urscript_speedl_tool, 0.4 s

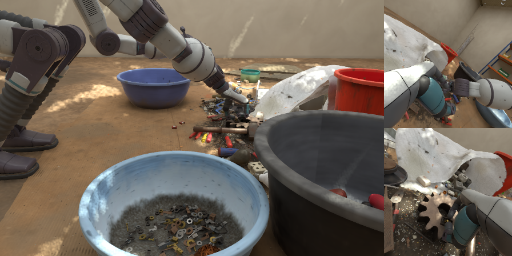R 219 460 1221, 4 100 1, 100 -4 0, 3, tips 24 42 133, 27 75 135, 9 55 93. L 40 215 1358, -17 37 -91, -98 0 18, 30, tips 21 -23 153, 22 -93 155, 9 -54 93. Camera 512, 1 38 92, 100 -2 0

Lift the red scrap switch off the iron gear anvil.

speedl(in_tool([0.001, 0.001, -0.001, 0.00, 0.00, 0.00]), a=5) # right
rq_move(255) # right
set_thumb([0.000, 0.009, -0.002]) # right
set_index([0.000, 0.000, 0.000]) # right
set_middle([0.000, 0.000, 0.000]) # right
speedl(in_tool([0.000, 0.000, 0.000, 0.00, 0.00, 0.00]), a=5) # left
rq_move(192) # left
set_thumb([0.000, 0.000, 0.000]) # left
set_index([0.000, 0.000, 0.000]) # left
set_middle([0.000, 0.000, 0.000]) # left
